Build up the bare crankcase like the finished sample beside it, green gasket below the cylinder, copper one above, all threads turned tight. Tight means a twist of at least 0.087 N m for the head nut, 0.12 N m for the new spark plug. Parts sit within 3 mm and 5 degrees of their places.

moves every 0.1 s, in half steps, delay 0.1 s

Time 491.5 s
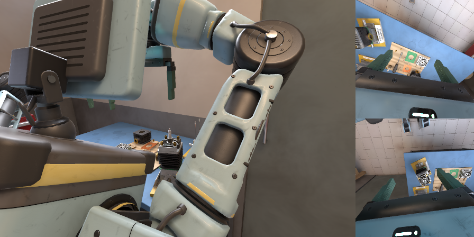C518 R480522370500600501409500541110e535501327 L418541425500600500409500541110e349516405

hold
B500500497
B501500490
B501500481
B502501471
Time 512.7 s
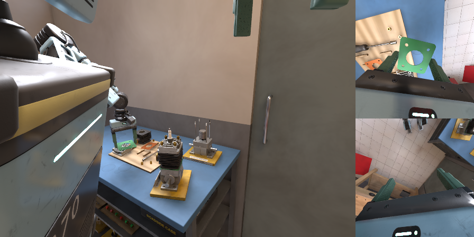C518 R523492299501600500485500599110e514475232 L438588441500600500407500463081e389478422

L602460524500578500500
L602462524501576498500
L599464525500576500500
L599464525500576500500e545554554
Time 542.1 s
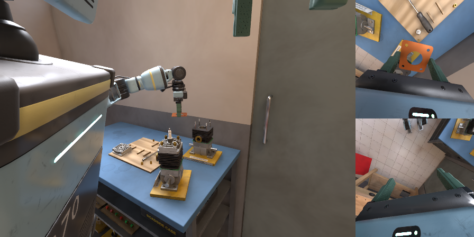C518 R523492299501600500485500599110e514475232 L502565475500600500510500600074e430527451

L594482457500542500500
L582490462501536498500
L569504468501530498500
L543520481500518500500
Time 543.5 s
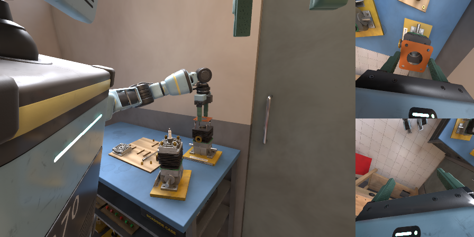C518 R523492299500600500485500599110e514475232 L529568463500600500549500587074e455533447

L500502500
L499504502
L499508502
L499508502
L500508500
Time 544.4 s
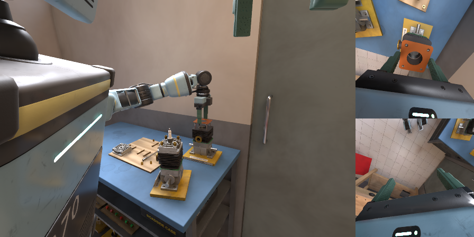C518 R523492299500600500485500599110e514475232 L529572463500600500549500587074e455534447

L500510500
L500510500
L500510500
L500512500
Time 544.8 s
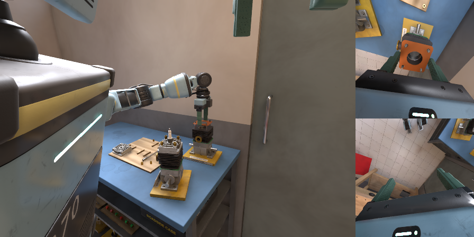C518 R523492299500600500485500599110e514475232 L529574463500600500549500587074e455534447

L500512500
L500510500
L500508500
L500510500
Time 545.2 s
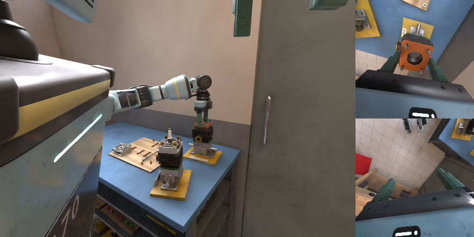C518 R523492299500600500485500599110e514475232 L529576463500600500549500587074e454535447

L500510500
L500510500
L500510500
L500512500
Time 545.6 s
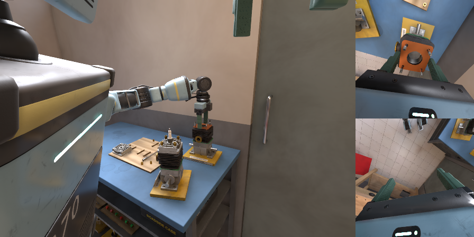C518 R523492299500600500485500599110e514475232 L529579463500600500549500587074e454536447

L500510500
L500508500
hold
hold
L500500500
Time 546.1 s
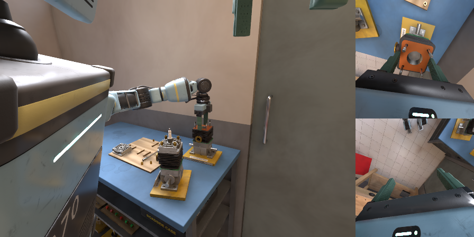C518 R523492299500600500485500599110e514475232 L529580463500600500549500587074e454536447

hold
hold
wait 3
L500500500500500500510
L500500500500500500507
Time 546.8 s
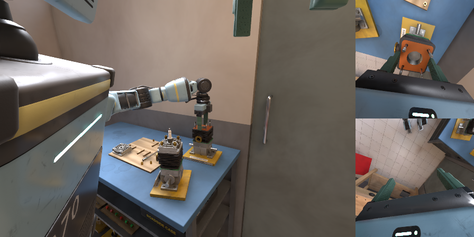C518 R523492299501600500485500599110e514475232 L529580463500600500549500587080e454536447

hold
hold
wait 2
L500474500
L496446500
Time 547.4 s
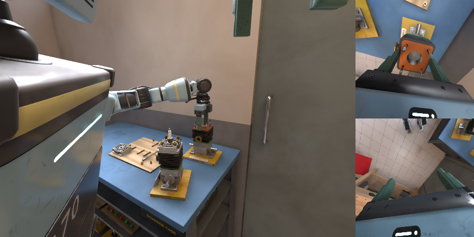C518 R523492299500600500485500599110e514475232 L529580463500600500549500587081e454536447

L470426504501502498500
L438424508501502498516
L401446515502502497500
L380480516504504498500
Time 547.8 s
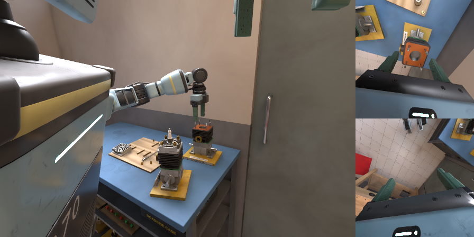C518 R523492299500600500485500599110e514475232 L519565464502600501549498587091e442530450

L372502518504504498500
L372514518504504498500
L372520518503504499500e362438475
L371524515501504498500e373444464
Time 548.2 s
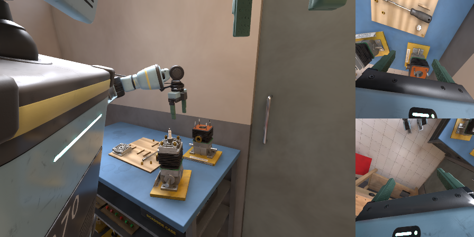C518 R523492299500600500485500599110e514475232 L491566468503600505552494585097e411518448

L373528516502504497500e379454453
L374532517504504498500
L374534517504504498500
L374536517504502498500
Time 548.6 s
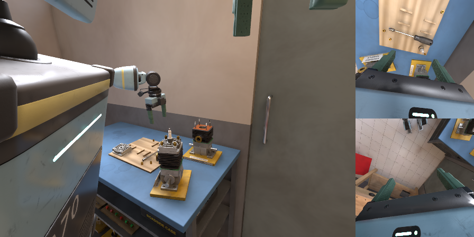C518 R523492299500600500485500599110e514475232 L464572471506600507554491583097e387508436

L377538517504502498500
L380542516503504499500e428500440
L380550516503504499500e438512443
L384558516504504498500e445516447
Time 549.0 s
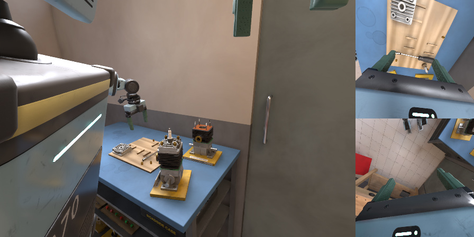C518 R523492299500600500485500599110e514475232 L437581475508599510556488582097e371508423

L392566514e456520456
L405576512503502499500e467528469
L437582510
L467578504502502501500
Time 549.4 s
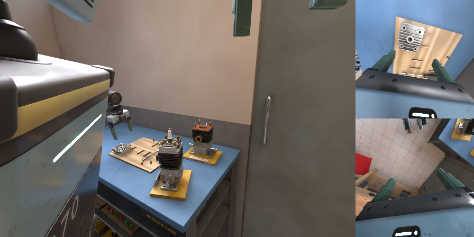C518 R523492299500600500485500599110e514474232 L415597478510599512558485580097e364514416

L488562500
L497542501
L500520500
L500506500
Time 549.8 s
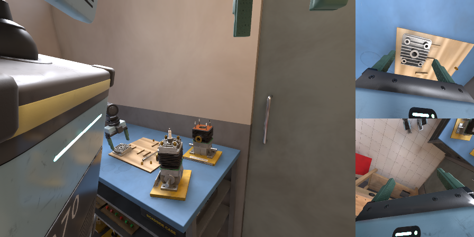C518 R523492299500600500485500599110e514475232 L412609478509599512558485580097e365517418

hold
hold
hold
L501510503
L500524504501500498500
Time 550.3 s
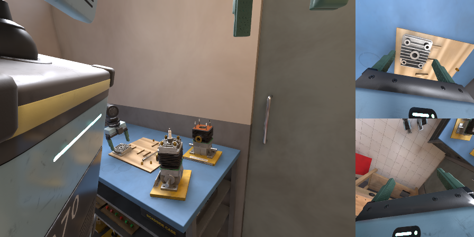C518 R523492299501600500485500599110e514475232 L412610478509599512558485580097e365518418

L501532505
L502534504e507522508
L502528504e505518507
L501518503e503510506
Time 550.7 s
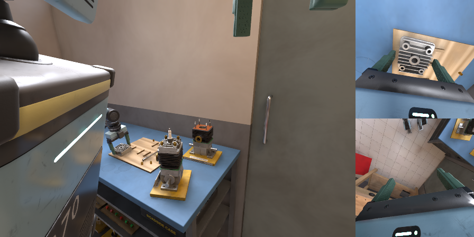C518 R523492299500600500485500599110e514475232 L412617479510599513558484580097e366522420

L502508501e502504504
Le502502501
hold
hold
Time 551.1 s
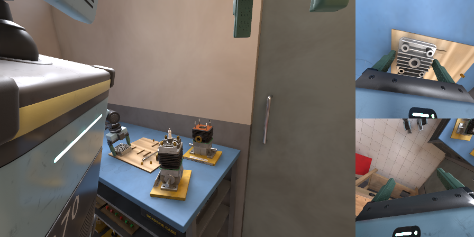C518 R523492299501600500485500599110e514475232 L413618479510599513558484580097e367522421

L498500499502500501478
hold
L500500500
hold
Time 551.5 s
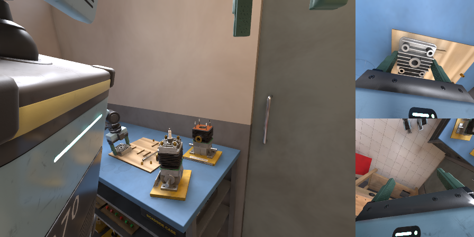C518 R523492299501600500485500599110e514475232 L413618479510599513558483580084e366522421

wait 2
L500476500
L502446501
L509416501
L518396497498498499500e491462483
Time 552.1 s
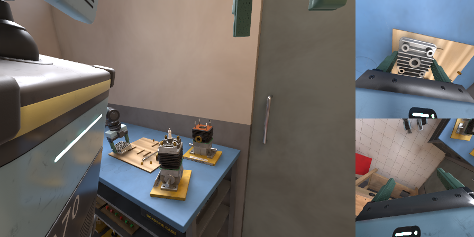C518 R523492299500600500485500599110e514475232 L413610479510599513558484580084e365517419

L543394493497498501500e501464494
L566402490497498501500
L588416488496498502500
L598426487496498502500
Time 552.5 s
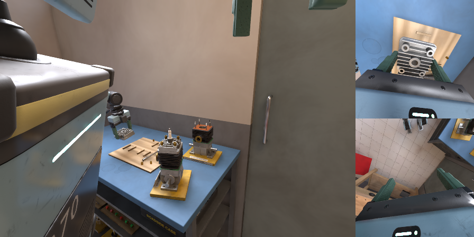C518 R523492299500600500485500599110e514475232 L424588478509599512557485581084e368509420

L606438485496498502500e547488546
L609444484497496501500e554498550
L611450484497496501500e564502553
L614456483496496502500e574506557
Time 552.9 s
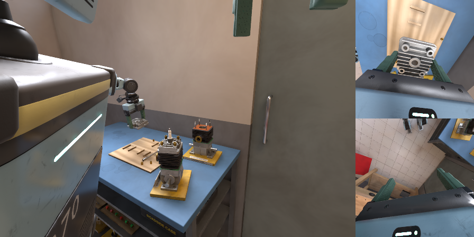C518 R523492299501600500485500599110e514475232 L447575475507599509555488582084e380507431

L616460484496496502500e582514559
L617462485496498502500e590524557
L618466483496498502500e599534553
L619470481496496502500e605546547
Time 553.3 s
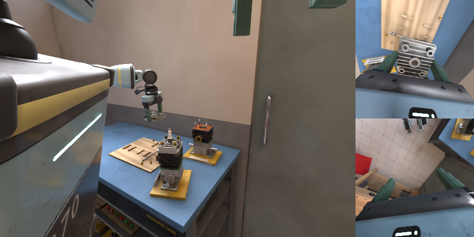C518 R523492299501600500485500599110e514475232 L472566471504600506554493584084e400512444

L618468483
L618470483499498502500
L617476482496496502500
L617480482496496502500
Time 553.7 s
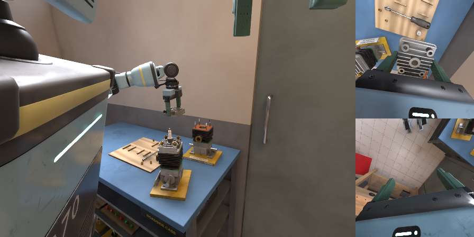C518 R523492299501600500485500599110e514475232 L498560468502600504552496586084e427525451

L610486483498498503500
L601492482499498502500e618522480
L585506485499498502500e589506478
L566518490500498500500e561498482
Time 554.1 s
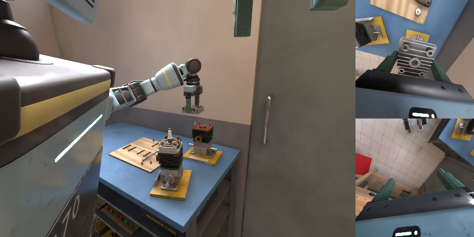C518 R523492299501600500485500599110e514475232 L521557464500600501549499587084e454532447

L539532497e526502492
L513540501e503508499
L502534501e495510501
L500520500e495504501
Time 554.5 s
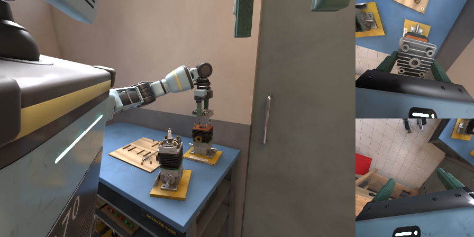C518 R523492299501600500485500599110e514474232 L529565463500600501549499587084e457533446

L498512499
hold
hold
hold
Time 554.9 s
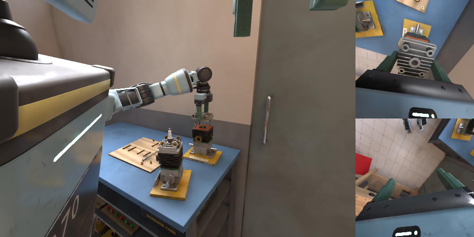C518 R523492299500600500485500599110e514475232 L529567463500600501549499587084e456533447

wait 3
L500500500
L500504500
L501508498499500502500
L501508498
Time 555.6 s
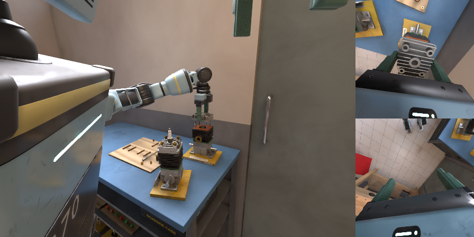C518 R523492299501600500485500599110e514475232 L529568463499600501549500587084e456534446

L500508500
L500508500
L498508499
L500508500
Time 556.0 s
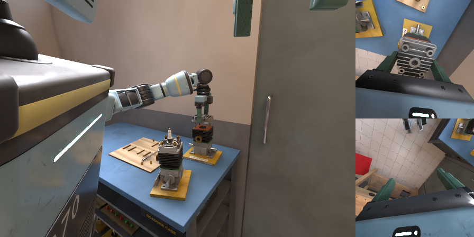C518 R523492299500600500485500599110e514475232 L529570463499600501549500587084e456534446

L500508500
L500510500
L500510500
L500508500
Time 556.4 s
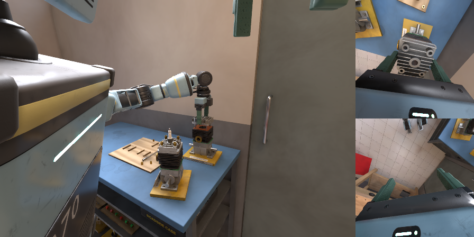C518 R523492299500600500485500599110e514475232 L529573463499600501549500587084e456535446

L500508500
L498508499
L498508499
L500508500
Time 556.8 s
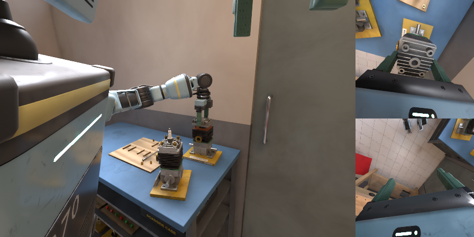C518 R523492299500600500485500599110e514475232 L529575463499600501549500587084e455536447

L500510500
L500510500
L500508500
L500508500
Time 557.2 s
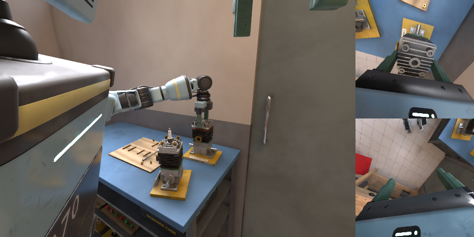C518 R523492299500600500485500599110e514475232 L529577463499600501549500587084e455537447

L500508500
L500508500
L500506500
L498504499
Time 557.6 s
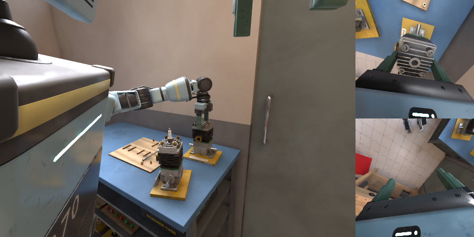C518 R523492299501600500485500599110e514475232 L529579463500600501549500587084e454537447

hold
hold
L500498500500500500500
hold
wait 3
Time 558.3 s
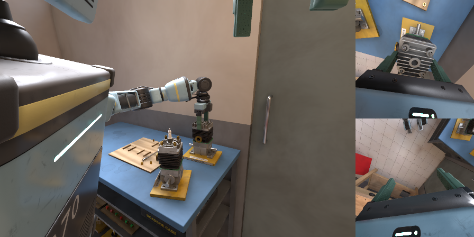C518 R523492299500600500485500599110e514475232 L529579463500600501549500587084e454537447

hold
L500500500501500503512
hold
L500500500500500500500
hold
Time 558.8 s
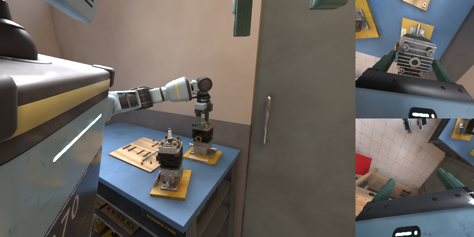C518 R523492299501600500485500599110e514475232 L529579463499600501549500587096e455537446

hold
hold
L500476500
L497448501500496500500
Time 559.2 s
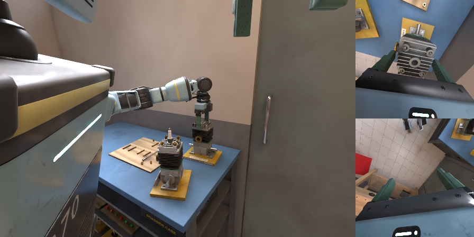C518 R523492299500600500485500599110e514475232 L529577463499600501549500587096e455537447

L486422508500482500500
L471410518500462500460
L450430534500432500460
L433464544500408500460
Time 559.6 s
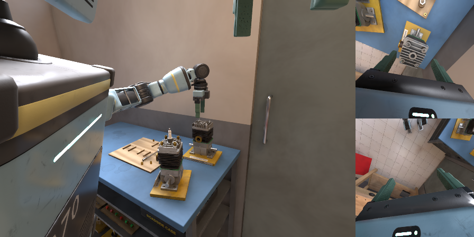C518 R523492299500600500485500599110e514474232 L522560467499600501521500598076e453532448

L424496548501398498460
L424518548501398498462
L430550545500404500500
L439580541500414500500
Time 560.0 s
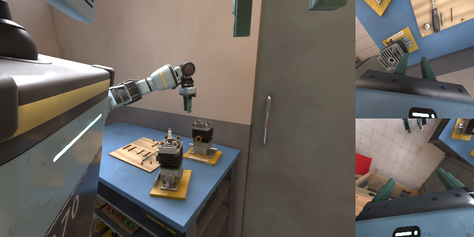C518 R523492299500600500485500599110e514475232 L506564478500600500448500585024e437530451

L451604532500434500500
L466614522500454500500
L480616514500472500500
L489614507500484500500
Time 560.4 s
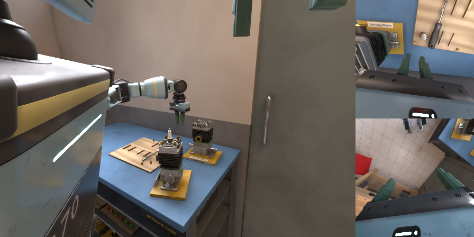C518 R523492299500600500485500599110e514475232 L498589483499600500420499560024e428529451

L494600503501492498500
L496582502
L500558500500500500500
L501540498
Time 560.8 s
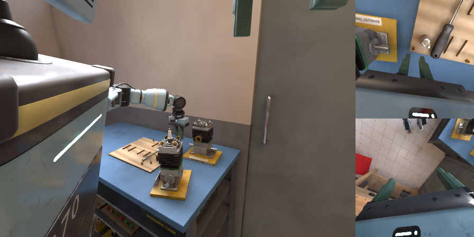C518 R523492299501600500485500599110e514475232 L497607483500600500418500557024e430533451

L500518500
L500506500
hold
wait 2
L500512496
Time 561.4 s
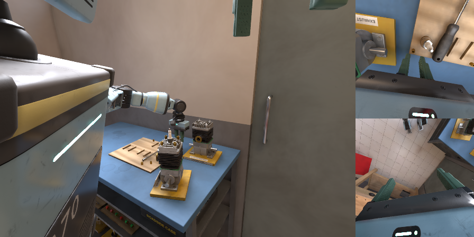C518 R523492299501600500485500599110e514475232 L497610483500600500418500557024e430534450

L502526492
L503536490
L501536494
L499530497
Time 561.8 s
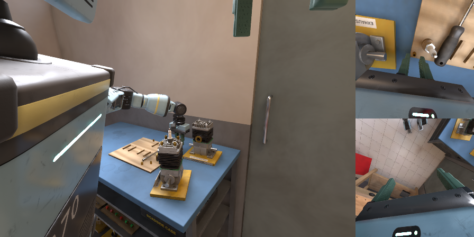C518 R523492299500600500485500599110e514475232 L498615481499600500418500557024e432536450

L500522500e507502500
L500512500
hold
hold
